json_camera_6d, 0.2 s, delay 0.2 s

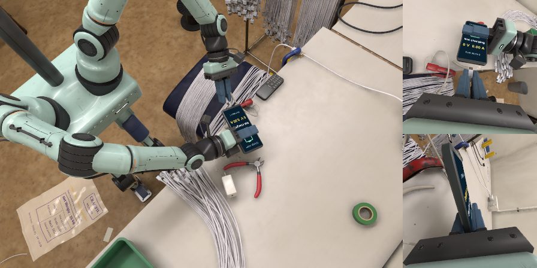R 159 -8 985, 85 -33 40, 27 -38 -88, 13. L 76 -116 1006, 17 91 39, -85 34 -40, 10. Camera 986, -12 -39 -91
{"right": {"position": [0.159, -0.008, 0.985], "rotation": [-0.446, -0.863, 0.235, 0.270, -0.381, -0.884], "gripper": 0.013}, "left": {"position": [0.076, -0.116, 1.006], "rotation": [0.496, 0.258, -0.829, -0.851, 0.336, -0.404], "gripper": 0.010}}

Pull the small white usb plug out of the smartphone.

{"right": {"position": [0.142, 0.001, 0.981], "rotation": [-0.444, -0.865, 0.234, 0.272, -0.378, -0.885], "gripper": 0.000}, "left": {"position": [0.070, -0.136, 1.015], "rotation": [0.488, 0.249, -0.837, -0.848, 0.363, -0.386], "gripper": 0.000}}
